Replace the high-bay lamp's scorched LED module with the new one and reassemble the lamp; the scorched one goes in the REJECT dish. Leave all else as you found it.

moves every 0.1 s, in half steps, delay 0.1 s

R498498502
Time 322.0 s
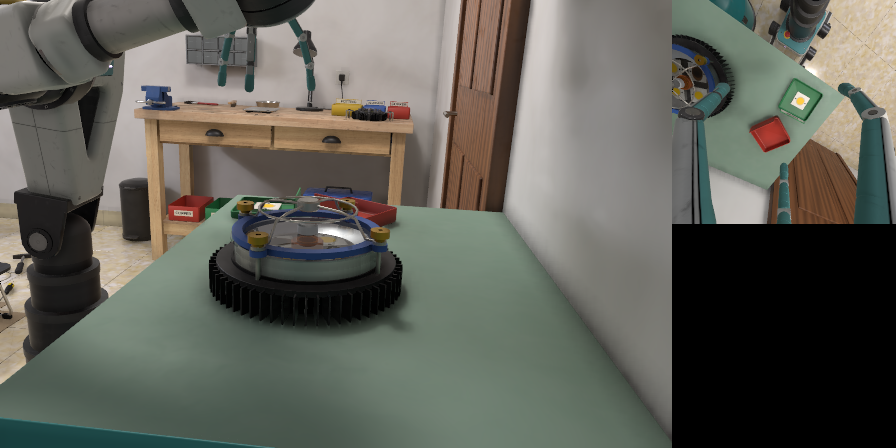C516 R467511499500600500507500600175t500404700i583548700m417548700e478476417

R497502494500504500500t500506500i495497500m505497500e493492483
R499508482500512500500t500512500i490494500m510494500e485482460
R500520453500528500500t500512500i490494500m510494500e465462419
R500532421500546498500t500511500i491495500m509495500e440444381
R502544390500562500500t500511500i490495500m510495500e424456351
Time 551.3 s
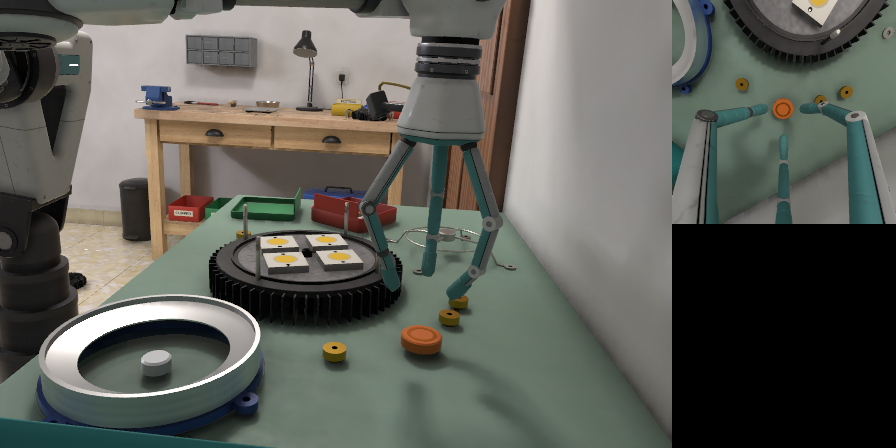C516 R526556381499600501596500527056t500466699i529517699m470517699e435487364

hold
hold
hold
hold
R496514503e502502502
R496530503
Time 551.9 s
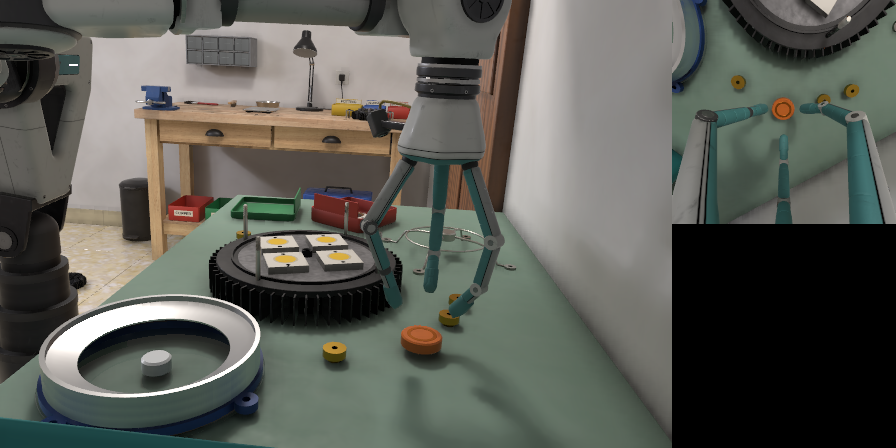C516 R526558381500600500596500527056t500466699i529517699m470517699e434488363

R496546503
R496552503
R496546503
R496534503
hold
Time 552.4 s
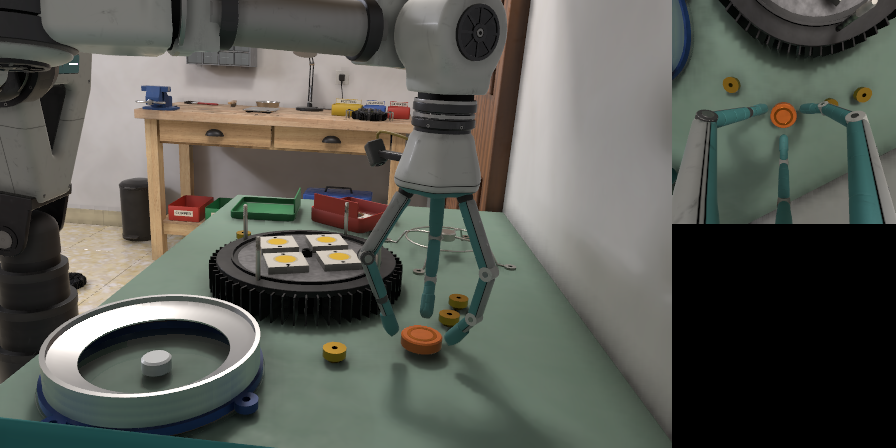C516 R525568381500600500596500527056t500466699i529517699m470517699e434492363

hold
hold
R498498502t500502500i498498500m503499500
Rt500508500i493496500m507496500
Rt500512500i490494500m510494500
Rt500503499i495497499m505497499
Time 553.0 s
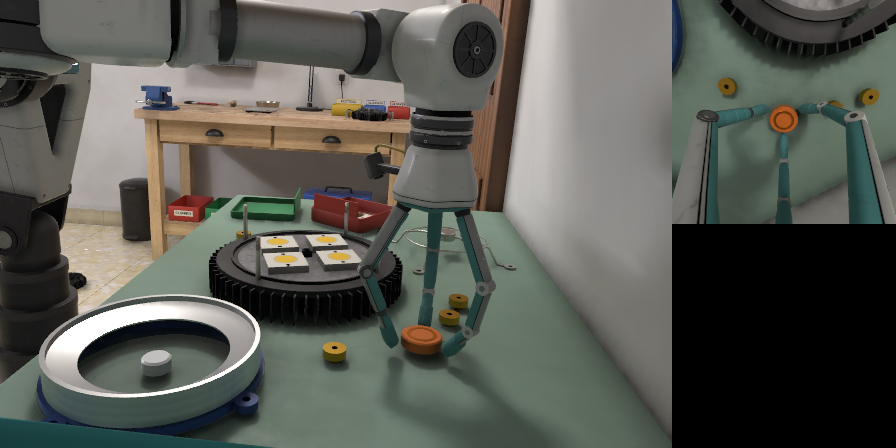C516 R525570381500600500596500527045t500471699i525514699m475514699e434492362

Rt500515495i480488493m521488493
Rt500530489i462478483m538478483
Rt500540484i452473474m548472474
hold
Rt500537485i453471474
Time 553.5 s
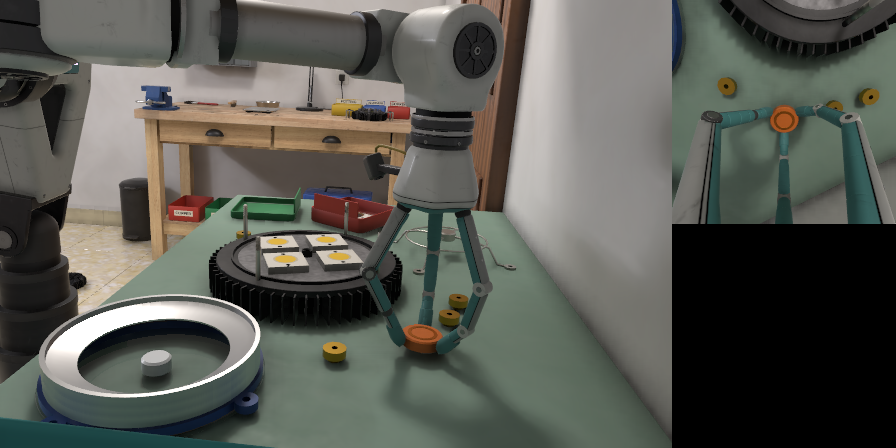C516 R525570381500600500596500527037t500476697i521514699m479512699e434492362

Rt500536486m548472474
Ri453470474
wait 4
R498494502
hold
hold
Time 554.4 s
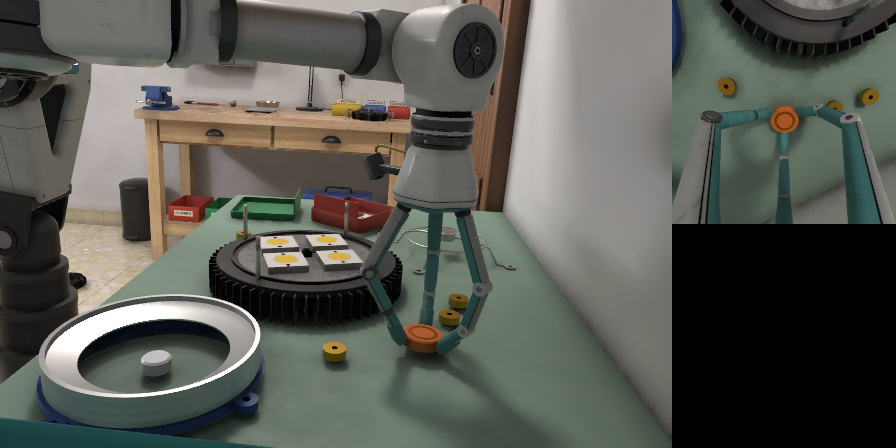C516 R525569381500600500596500527036t500476697i521514699m479513699e434492362

R496474503
R496450503
R497412505e501466508
R492384510498500500500e500456510
R477372533t500535487i453469474m548473474e493448507
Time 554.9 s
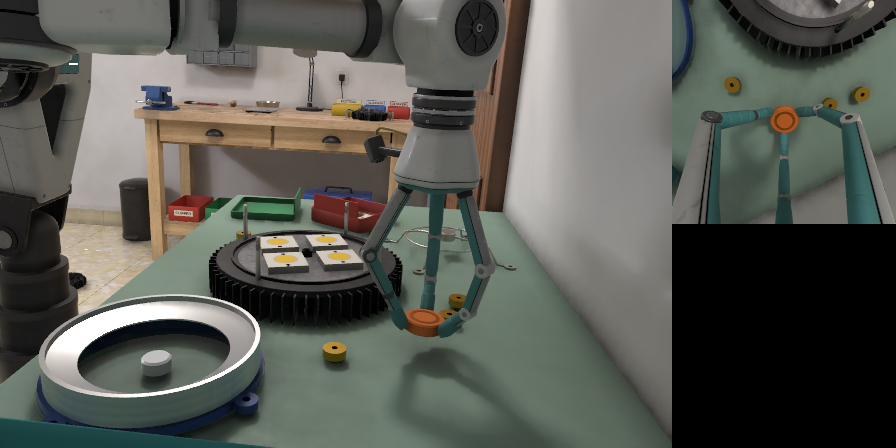C516 R525558381500600500596500527036t500476697i521514699m479513699e434488363

R457378557e486454499
R434404585e476462492
R417434604e473472487
R410460620e473480487
R407470625e478482490
